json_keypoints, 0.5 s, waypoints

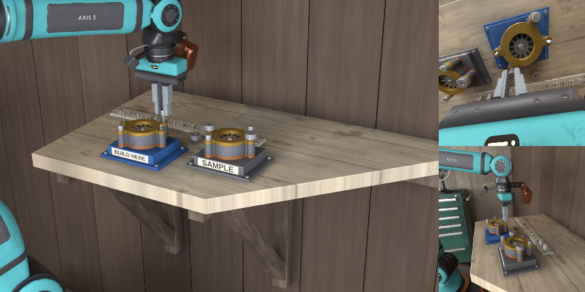R 417 -161 101, 0 0 -100, 10 100 0, 12. Camera -925 -918 712, 83 38 -42, 41 -91 -2
{"arm": {"points": [417.2, -161.6, 221.5, 415.7, -177.4, 101.4, 418.9, -145.3, 101.5]}}

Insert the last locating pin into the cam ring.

{"arm": {"points": [417.3, -161.6, 206.4, 416.1, -171.7, 86.4, 418.1, -151.5, 86.4]}}
